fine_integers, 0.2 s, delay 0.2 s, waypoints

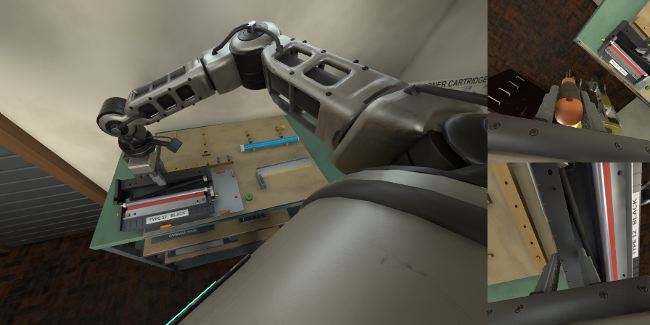R 465 -18 95, 0 -1 -100, -91 42 -1, 29. L 337 250 370, 0 0 -100, 0 -100 0, 33. Base. Head -38 51. Camera 101 -46 498, 50 -38 -78, -61 -79 0
46494,-1850,9458,-16848,26510,-111,2946,33672,24951,37011,-31391,-76,60,3292,0,0,0,-6561,8937

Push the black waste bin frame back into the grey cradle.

46043,-2764,9658,-16907,26516,9,1866,33591,24908,37058,-31394,180,66,29,0,1,2,-6467,8918
